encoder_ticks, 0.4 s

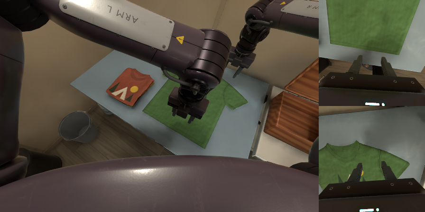R joints 113 42 -131 71 -71 24 -28, 573 -377 888, 0 0 -100, -58 -81 0, 52. L joints 121 -5 -103 107 -66 25 172, 321 -99 933, 0 0 -100, -51 -86 0, 51. Torso joints 663. Base. Camera 123 -6 1357, 50 -2 -86, -5 -100 0
3336,2532,554,2855,1236,2316,1729,52,3422,1991,872,3261,1301,2327,4010,51,663,0,0,2048

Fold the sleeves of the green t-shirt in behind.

3284,2496,552,2790,1265,2332,1720,47,3345,1909,858,3212,1302,2259,3982,46,663,0,0,2048
